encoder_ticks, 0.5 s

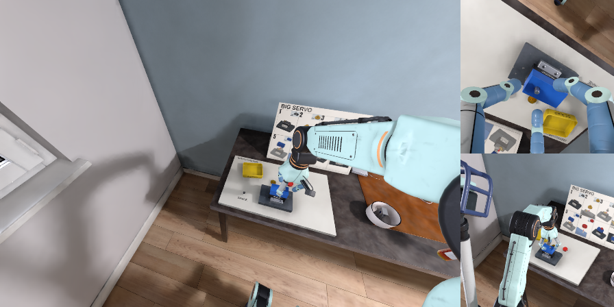R joints -24 18 102 -6 50 -74, 425 191 132, 0 0 -100, -19 98 0, 52, tips 0 -34 146, 30 16 146, -30 17 146. Torso joints 165. Base. Camera 51 246 664, 60 30 -74, 45 -89 0
1777,2248,3205,1985,2621,1208,52,0,-34,146,30,16,146,-30,17,146,165,0,0,2048

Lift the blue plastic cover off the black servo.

1781,2272,3221,1982,2581,1210,52,0,-34,146,29,16,146,-30,17,146,165,0,0,2048
